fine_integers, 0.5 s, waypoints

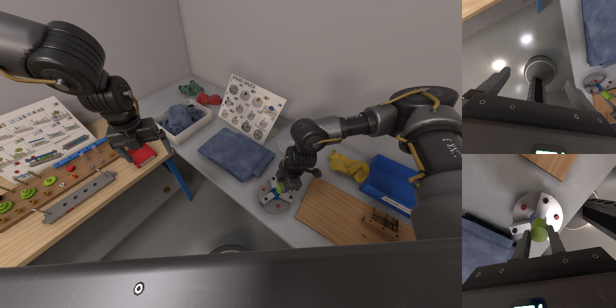R 392 -237 161, -1 0 -100, -100 -1 1, 33. L 431 238 369, 0 0 -100, 22 -97 0, 110. Base. Camera 124 -4 762, 60 -3 -80, -6 -100 0
39200,-23684,16090,22226,-22110,-22,3346,43113,23840,36895,31190,3518,-30,11000,0,0,0

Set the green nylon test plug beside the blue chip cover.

39855,-22719,14490,22264,-22143,-20,0,43059,23871,36930,31188,3519,-31,11000,5,-11,3
